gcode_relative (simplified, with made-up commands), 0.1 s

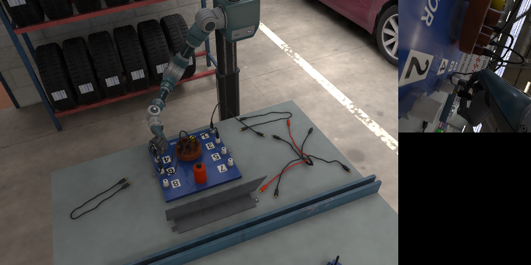R 469 -631 72, 62 -69 -37, 75 67 2, 3, tips 18 33 106, 19 58 107, 7 45 62, -10 43 56, -22 42 51. Base. Camera 1683 -717 1283, -71 19 -68, 34 94 -9

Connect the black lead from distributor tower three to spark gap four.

G91 G1 X-0.6 Y-0.1 Z6.6 A0.0 B0.0 C0.0 S0.0
